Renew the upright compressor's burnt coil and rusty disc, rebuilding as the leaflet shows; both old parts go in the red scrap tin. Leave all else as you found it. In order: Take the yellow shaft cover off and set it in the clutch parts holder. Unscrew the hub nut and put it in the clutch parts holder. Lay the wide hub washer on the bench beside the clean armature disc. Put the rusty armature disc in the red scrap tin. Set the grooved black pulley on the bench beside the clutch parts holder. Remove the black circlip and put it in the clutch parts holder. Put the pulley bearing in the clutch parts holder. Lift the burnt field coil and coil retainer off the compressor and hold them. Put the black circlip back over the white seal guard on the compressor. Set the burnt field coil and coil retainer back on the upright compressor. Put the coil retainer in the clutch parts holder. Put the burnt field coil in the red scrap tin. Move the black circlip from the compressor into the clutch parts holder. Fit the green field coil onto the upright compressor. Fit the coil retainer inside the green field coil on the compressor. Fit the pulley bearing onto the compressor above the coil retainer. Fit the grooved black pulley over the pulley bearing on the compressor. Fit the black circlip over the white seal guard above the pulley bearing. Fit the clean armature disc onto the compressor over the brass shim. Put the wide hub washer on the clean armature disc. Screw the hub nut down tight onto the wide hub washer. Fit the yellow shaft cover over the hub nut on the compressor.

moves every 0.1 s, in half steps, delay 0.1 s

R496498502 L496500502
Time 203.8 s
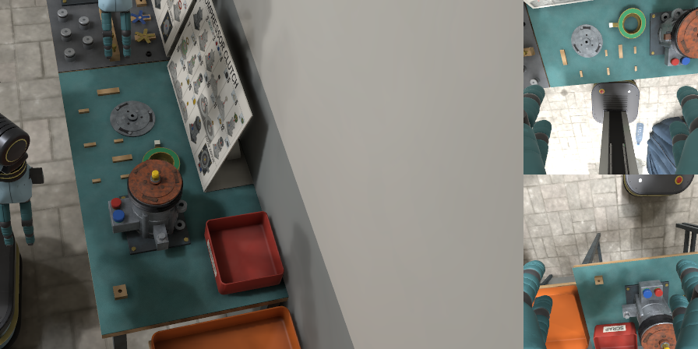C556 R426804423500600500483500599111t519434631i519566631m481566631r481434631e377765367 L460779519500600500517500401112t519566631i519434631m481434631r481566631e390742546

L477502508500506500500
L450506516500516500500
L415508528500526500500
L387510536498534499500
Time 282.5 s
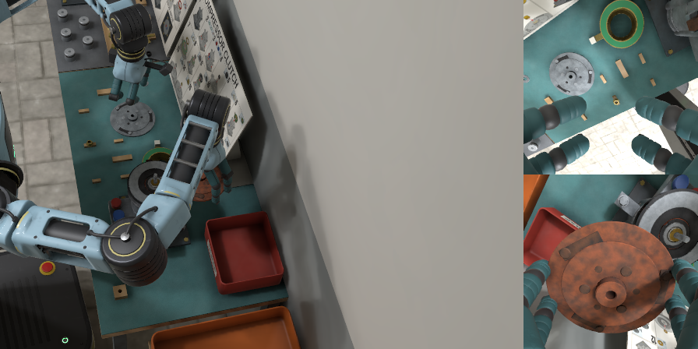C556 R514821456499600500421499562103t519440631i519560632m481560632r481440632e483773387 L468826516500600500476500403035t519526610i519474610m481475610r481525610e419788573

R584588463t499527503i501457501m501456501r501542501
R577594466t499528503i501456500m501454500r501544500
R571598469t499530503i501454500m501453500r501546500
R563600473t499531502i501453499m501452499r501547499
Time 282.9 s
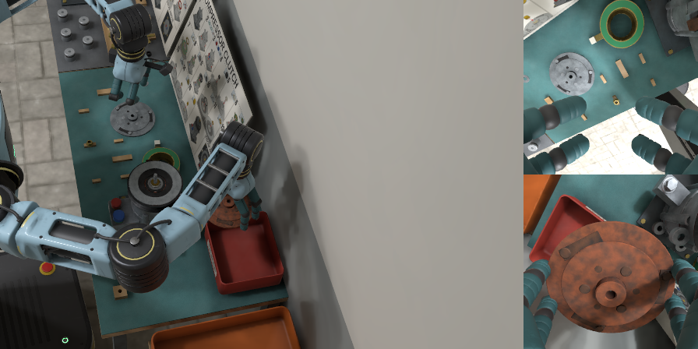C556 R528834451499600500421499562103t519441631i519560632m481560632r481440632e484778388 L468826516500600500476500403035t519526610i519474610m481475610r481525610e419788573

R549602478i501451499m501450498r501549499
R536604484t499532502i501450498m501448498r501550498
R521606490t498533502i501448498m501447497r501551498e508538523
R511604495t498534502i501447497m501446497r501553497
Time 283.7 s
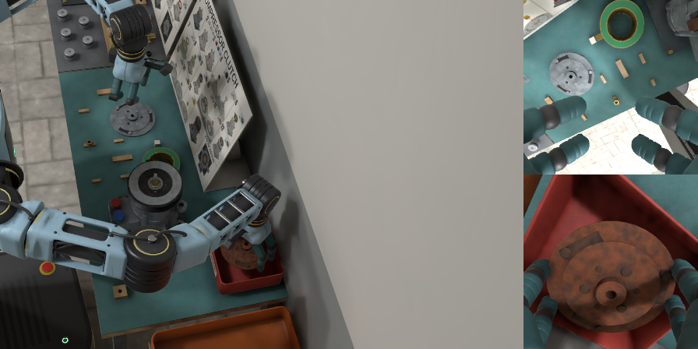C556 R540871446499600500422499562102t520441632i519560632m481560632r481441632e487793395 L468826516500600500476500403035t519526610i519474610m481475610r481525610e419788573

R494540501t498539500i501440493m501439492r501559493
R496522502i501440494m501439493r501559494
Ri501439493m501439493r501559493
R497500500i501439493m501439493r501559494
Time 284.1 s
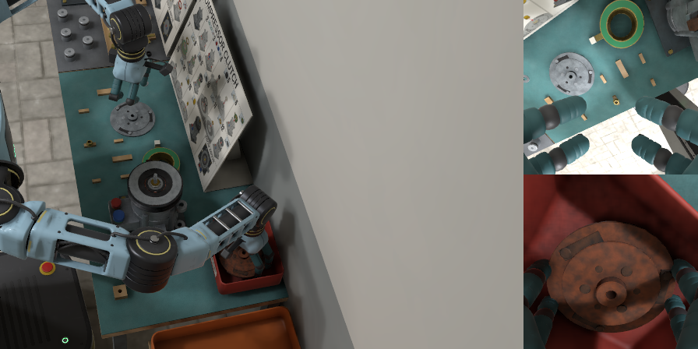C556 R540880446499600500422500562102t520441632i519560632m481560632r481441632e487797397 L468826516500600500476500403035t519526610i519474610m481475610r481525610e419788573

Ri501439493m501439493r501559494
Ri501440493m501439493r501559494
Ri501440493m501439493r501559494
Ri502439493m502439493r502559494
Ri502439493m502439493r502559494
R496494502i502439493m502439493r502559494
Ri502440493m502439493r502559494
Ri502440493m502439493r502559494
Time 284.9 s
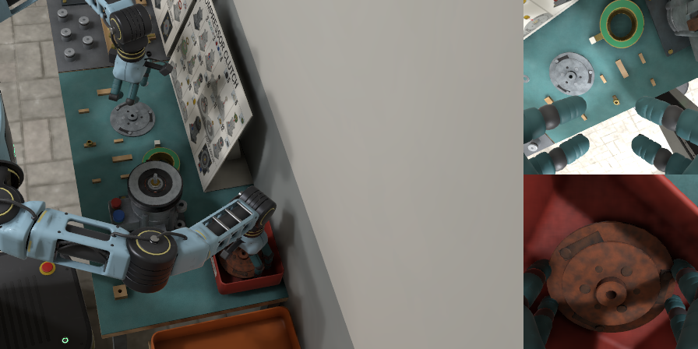C556 R540880446500600500422500562102t520441632i519560632m481560632r481441632e487797397 L468826516500600500476500403035t519526610i519474610m481475610r481525610e419788573

Ri502439493m502439493r502559494
Rt498539500i502439493m502439493r502559494
Ri502439493m502439493r502559494
Ri502440493m502439493r502559494
R496496499t499520503i501469503m501468503r501531503
R496498499500498500500t500499500i500499500m500499500r500499500
Rt500498500i500502500m500502500r500498500
R497496500t500496500i500504500m500504500r500496500
R497480500t500490497i500510497m500510497r500490497
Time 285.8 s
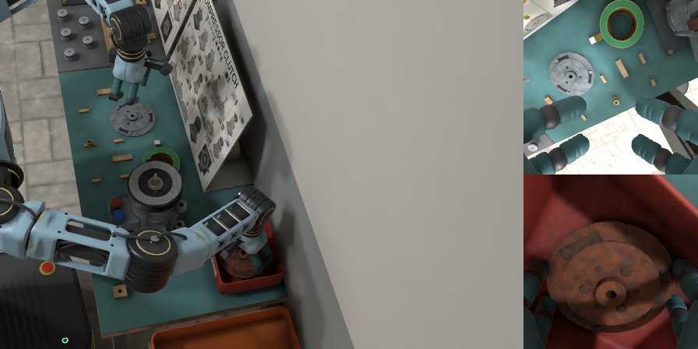C556 R539880446500600500421500561106t520439631i519562631m481562631r481438632e487797397 L468826516500600500476500403035t519526610i519474610m481475610r481525610e419788573

R497454500t499486494i500514494m500514494r500487494
R497424500m500511494r500489494
R498404499500502500500
R492394501500498500500i500503498m500503498r500496498
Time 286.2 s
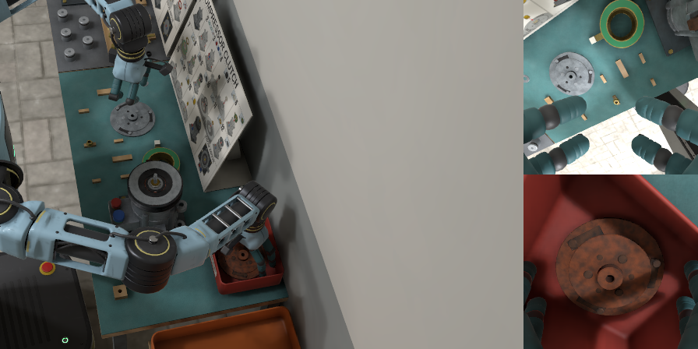C556 R539872447500600500421500561111t519426626i519574627m481574627r481427627e487792394 L468826516500600500476500403035t519526610i519474610m481475610r481525610e419788573

R482388505500494500500t500499499r500498499
R465388512499484502500
R446388521499474502500
R432392528499466502500
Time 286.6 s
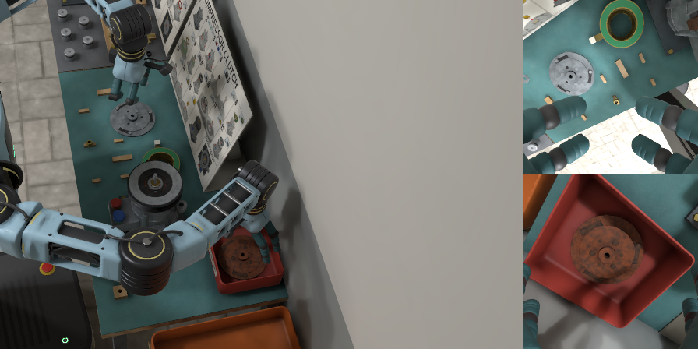C556 R537855447501600500419501559111t519425625i519576626m481576625r481424625e486786391 L468826516500600500476500403035t519526610i519474610m481475610r481525610e419788573

R422392531499462502500
R417396532499458502500e490452490
R410402535499456502500e491456496
R403414537500452503500
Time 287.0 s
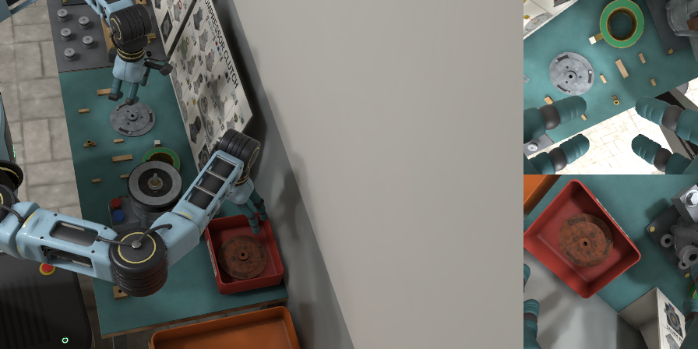C556 R525836452501600500408501540111t519424625i519576625m481576625r481424625e484779387 L468826516500600500476500403035t519526610i519474610m481475610r481525610e419788573

R394430541499448504500
R389456544499444504500
R385488546498442503500
R388522546499444502500
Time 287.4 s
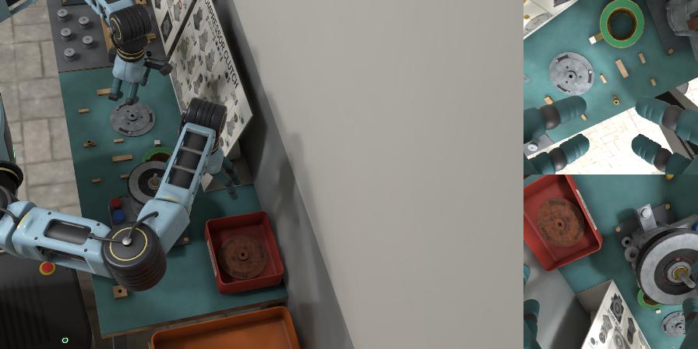C556 R507823459501600500401501510111t519424625i519576625m481576625r481424625e483773386 L468826516500600500476500403035t519526610i519474610m481475610r481525610e419788573

R395550542499448502500
R417572532500458503500
R442584520500470503500
R466584510500484503500
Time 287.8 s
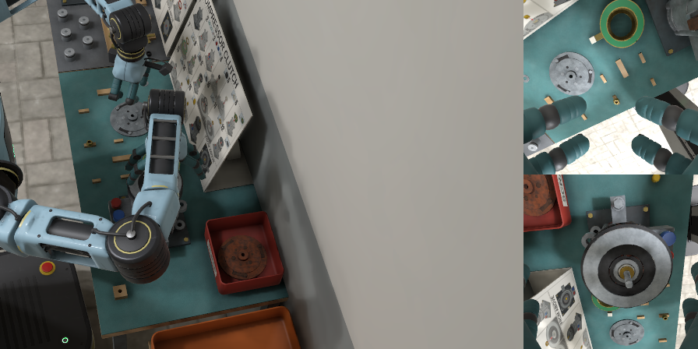C556 R488832467501600500403501477111t519424625i519576625m481576625r481424625e485776391 L468826516500600500476500403035t519526610i519474610m481475610r481525610e419788573

R483574503e507524507
R492552501
R496528499
hold
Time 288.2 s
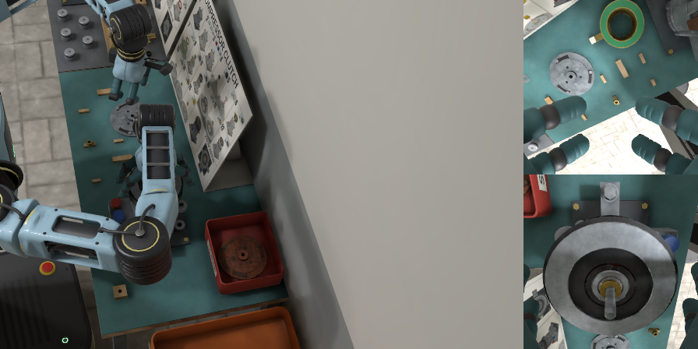C556 R486844468500600500404500472111t519424625i519576625m481576625r481424625e486779392 L468826516500600500476500403035t519526610i519474610m481475610r481525610e419788573

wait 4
R498500499
hold
hold
R500502500t500510506i500487506m500488506r500513506
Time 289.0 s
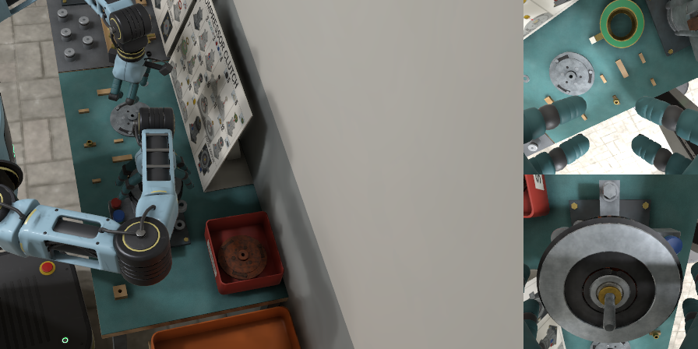C556 R485844467500600500404500472111t519424625i519576625m481576625r481424625e486779392 L468826516500600500476500403035t519526610i519474610m481475610r481525610e419788573

R500506500
R500506500500498500500t500510505i500488505m500488505r500512505
R498502499t500507502i500499500m500494502r500501500
Rt500512504i500481506m500481506r500519506
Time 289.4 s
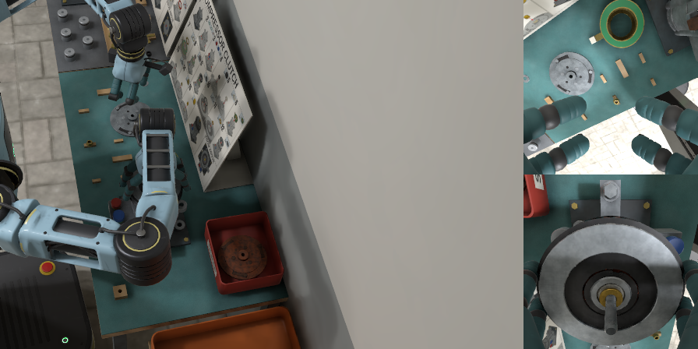C556 R486845468500600500404500472111t519432630i519568629m481568630r481432629e486780392 L468826516500600500476500403035t519526610i519474610m481475610r481525610e419788573

Rt500526506i500458506m500458506r500542506
Rt500539505i500438501m500439501r500561501
hold
hold
Rt499537504i500441500
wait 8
R498496499
R498488499
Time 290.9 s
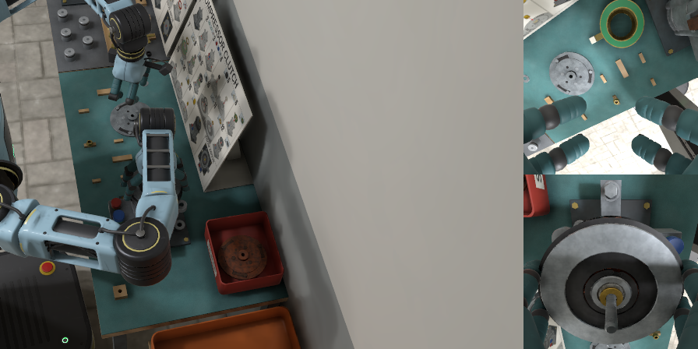C556 R486845468500600500404500472111t519436630i519566630m481566630r481435631e486780392 L468826516500600500476500403035t519526610i519474610m481475610r481525610e419788573

R498466499
R497442498
R496418499
R496396499
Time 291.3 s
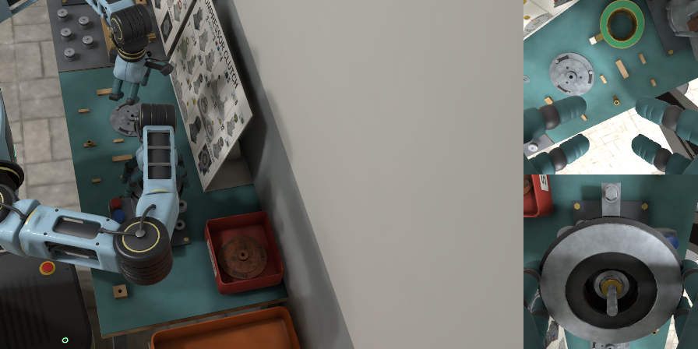C556 R486839467500600500404500472111t519436631i519566630m481566630r481435631e485778391 L468826516500600500476500403035t519526610i519474610m481475610r481525610e419788573

R498390499
R500390493 L500500493
R505404479500502500500 L510504458
R507418461 L519508416
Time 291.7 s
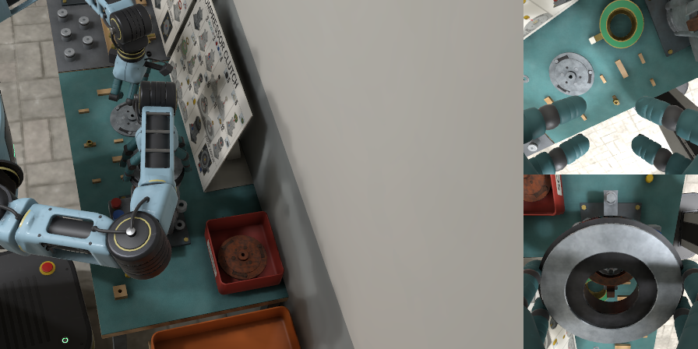C556 R486822467500600500404500472111t519436631i519566630m481566630r481435631e484772391 L468826516500600500476500403035t519526610i519474610m481475610r481525610e420788573

R513444439 L527512385
R520472419e474504436 L530512372
R524502407e467518421 L529512371
R524528402e463532416 L528514373
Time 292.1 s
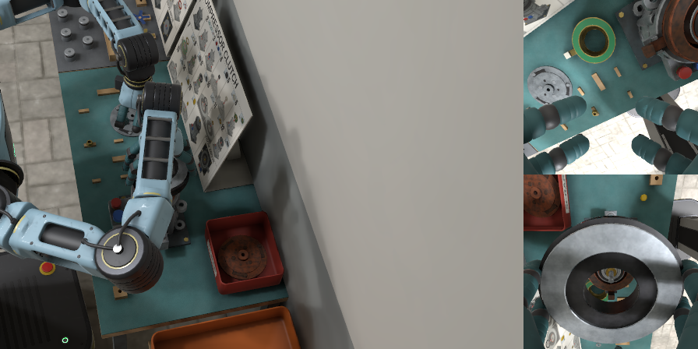C556 R490815454500600500404500472111t519436631i519566630m481566630r481435631e479771379 L475829494499600501476500403035t519526610i519474610m481475610r481525610e434788557

R522554408e461540419 L526520379
R521572414e460542428 L525530388
R518586422 L520544409
R516594428 L514556434
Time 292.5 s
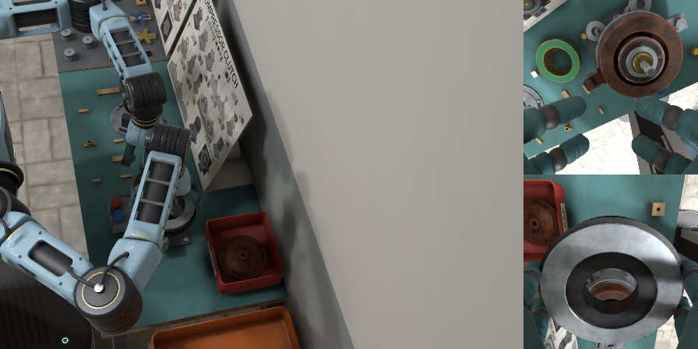C556 R494825440500600501404500472111t519436631i519566630m481566630r481435631e474777368 L479833476499600501476501403035t519526610i519474610m481475610r481525610e441788543

R513600439i501440500m501441500r501558500 L506560463
R509604448 L500556483
R506608463 L498538496
R504608473
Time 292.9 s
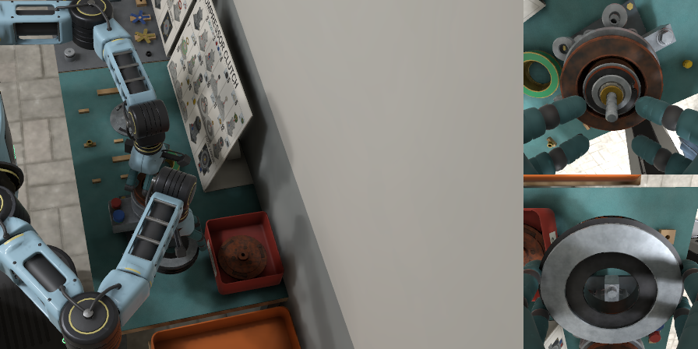C556 R497847428499600500404499472111t519436631i519566630m481566630r481435631e467786358 L481844469499600501476500403035t519526610i519474610m481475610r481525610e444793535

R503608482
R498604489
R496596495e512518511
R497584498e514516515
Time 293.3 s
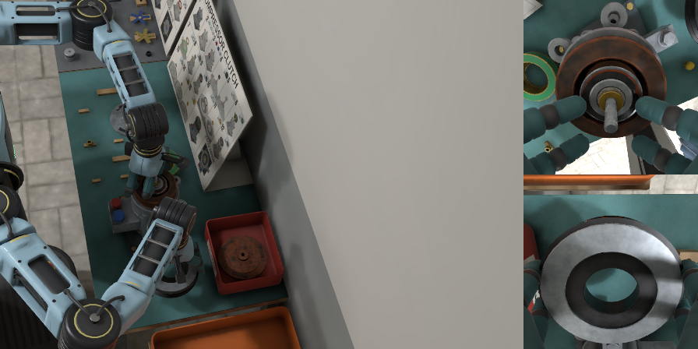C556 R498865425499600500404499472111t519436631i519566630m481566630r481435631e467790358 L481844469500600500476500403035t519526610i519474610m481475610r481525610e444793535

R497568500e514514515
R496552502e512512514
R498532503
R496516502
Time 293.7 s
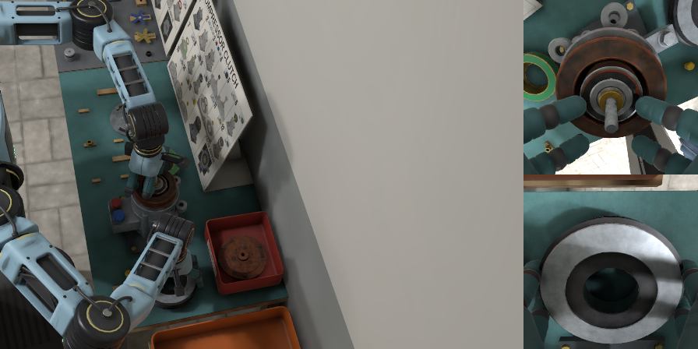C556 R498878425499600500404499472111t519436631i519566630m481566630r481435631e469793361 L481844469500600500476500403035t519526610i519474610m481475610r481525610e444793535

hold
R496496502
hold
hold
Ri501439500m501441500r501557500
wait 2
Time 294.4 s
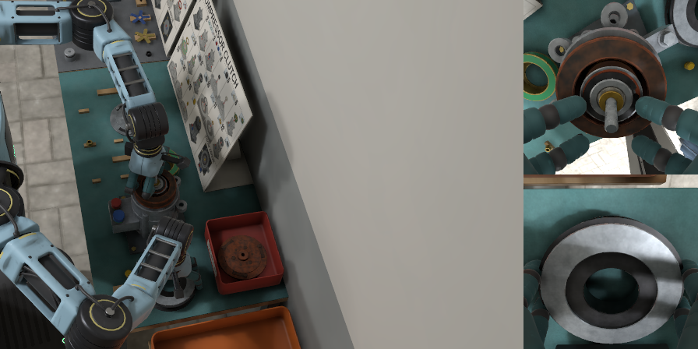C556 R498880425500600500404500472111t519436631i519566630m481566630r481435631e470793362 L481844469500600500476500403035t519526610i519474610m481475610r481525610e444793535

R498490503
hold
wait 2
R497500500500498500500t499527505i501454504m501455504r501543504 L496502502
Rt500509503i500485504m500485504r500514504 L496506502
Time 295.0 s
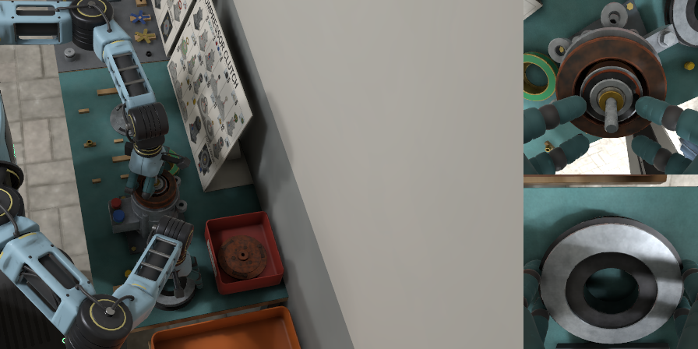C556 R498880426500600500404500472111t519436631i519566630m481566630r481435631e470793362 L481844469500600500476500403035t519526610i519474610m481475610r481525610e444793535

Rt500499500i500501500m500501500r500499500 L496508502
R496492502500500500500t500497500i500503499m500503499r500497499 L496508502
R496466499t500496499i500505498m500505498r500496498 L496506502
R495434497t499489494i500510494m500511494r500489494
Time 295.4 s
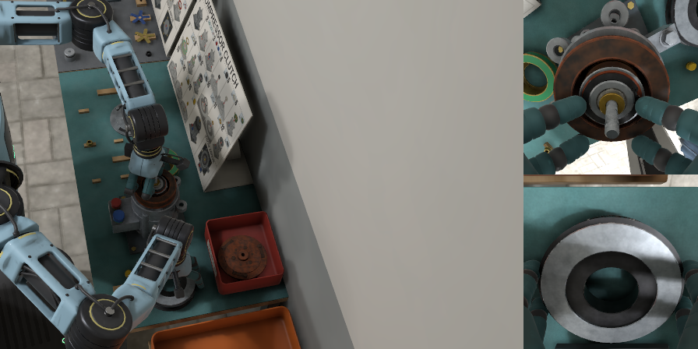C556 R498880426500600500404500472111t519432630i519569629m481569630r481432630e470794362 L481846469500600500476500403035t519525610i519474610m481475610r481525610e443794536

R495404489t499491494i500508495m500508495r500491495
R494386484t499494496i500505497m500505497r500494497 L497502500
R494374481t500499499
R493370478
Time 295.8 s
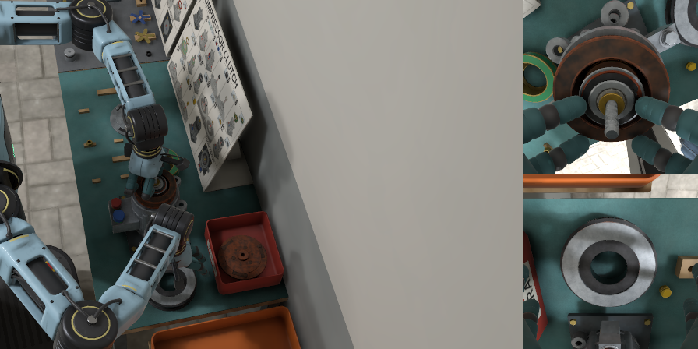C556 R498863424500600501404501472111t518423625i519576625m481576625r481424625e466790357 L481846469500600500476500403035t519525610i519474610m481475610r481525610e443794536

R493368478 Lt500501501
R493368478
R493366478
R492374480
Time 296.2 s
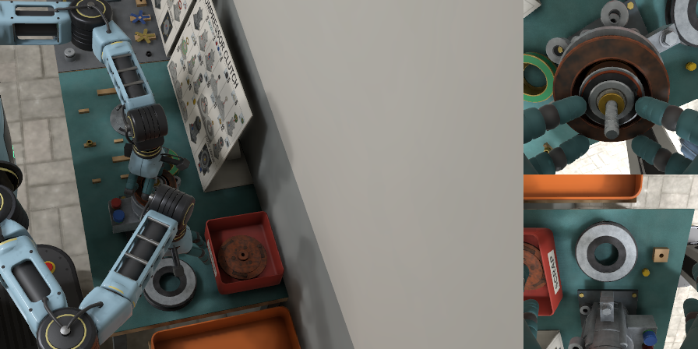C556 R497837419501600501404501472111t519424625i519577625m481576625r481423625e459786352 L481846469500600500476500403035t519525610i519474610m481475610r481525610e443794536

R493412485
R496456492
hold
hold
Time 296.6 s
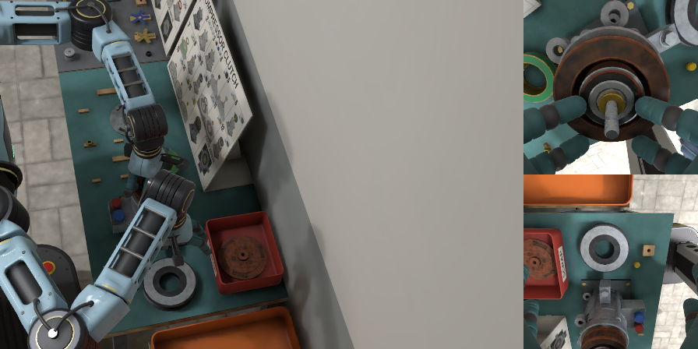C556 R496826417500600501404500472111t519424625i519577625m481576625r481423625e458785352 L481846469500600500476500403035t519525610i519474610m481475610r481525610e443794536

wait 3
R499500502 Lt500501502
hold
Lt500502502
hold
Lt500502501
hold
hold
Lt500497499i500504499m500504499r500497499
Lt500496499
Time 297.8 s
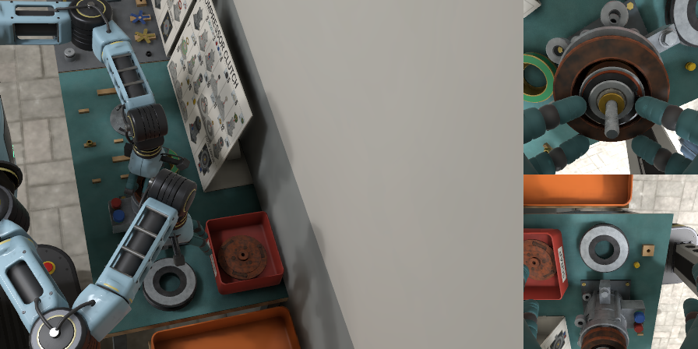C556 R496826417500600500404500472111t519424625i519577625m481576625r481423625e459785352 L481846469500600500476500403035t519525610i519475610m481475610r481525610e443794536

Lr500497499
Lt500496500i500499500m500505500r500494500
Lt500499500i500499500m500505500r500495500
Lm500505500r500495500
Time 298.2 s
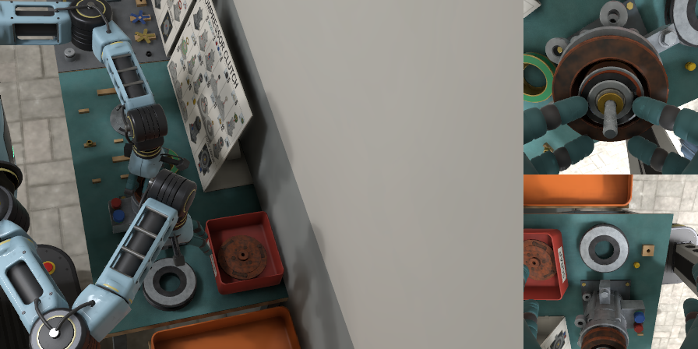C556 R496826417500600500404500472111t519424625i519577625m481576625r481423625e459784352 L481846468500600500476500403032t519523610i519475609m481479609r481521609e443794536

Lm500505500r500495500
Lm500505500r500495500
Lm500505500r500495500
Lm500505500r500495500
